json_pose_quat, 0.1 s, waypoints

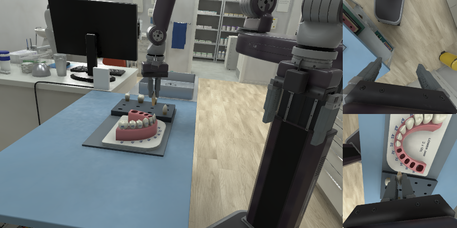R 404 -330 141, -1 0 -100, 94 -34 -1, 16. L 419 229 250, 0 0 -100, 0 100 0, 94. Base. Camera 873 443 439, -54 -75 -39, -82 56 8
{"right": {"position": [0.404, -0.330, 0.141], "rotation": [0.001, -0.820, -0.573, 0.004], "gripper": 0.016}, "left": {"position": [0.419, 0.229, 0.250], "rotation": [0.001, 0.000, -1.000, -0.001], "gripper": 0.094}, "base": [0.000, 0.000, 0.000]}

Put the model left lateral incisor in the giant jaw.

{"right": {"position": [0.432, -0.280, 0.136], "rotation": [0.004, -0.781, -0.624, 0.001], "gripper": 0.000}, "left": {"rotation": [0.000, 0.000, -1.000, 0.000]}}
